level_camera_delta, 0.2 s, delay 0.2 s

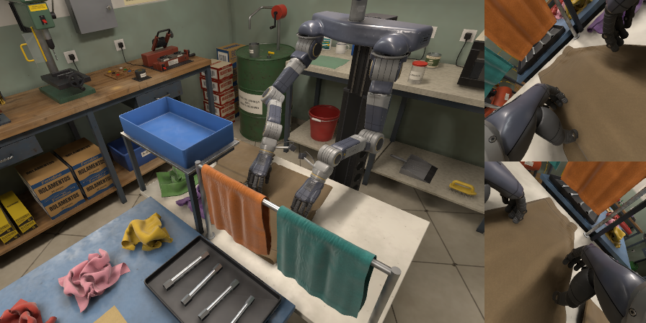R 51 797 921, -2 100 -2, -49 -2 -87, 60, tips 15 9 124, 21 84 125, 4 85 125, -13 85 121, -27 87 109. L 195 817 800, -2 100 -1, 74 3 67, 59, tips 15 -10 125, 21 -84 125, 4 -84 125, -12 -84 121, -28 -87 109. Base. Camera 845, -3 58 81, 100 5 0

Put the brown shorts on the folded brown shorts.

R500500500500500500501t500500500i500500500r500500500l500500500 L501509500500500500501t500500500i500500500m500500500r500500500l500500500 B500500500
